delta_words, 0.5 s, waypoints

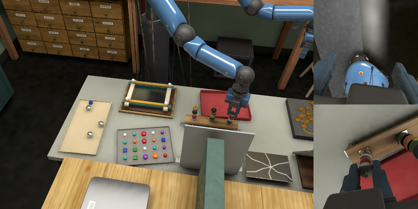R 352 946 831, 0 100 0, -91 0 41, 23. L 807 908 1250, 0 100 0, -40 0 -92, 94. Base. Camera 1078, 0 73 68, 100 0 0

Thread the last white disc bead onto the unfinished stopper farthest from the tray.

R down 8 tipaway 0 open 15 L right 0 B500500500
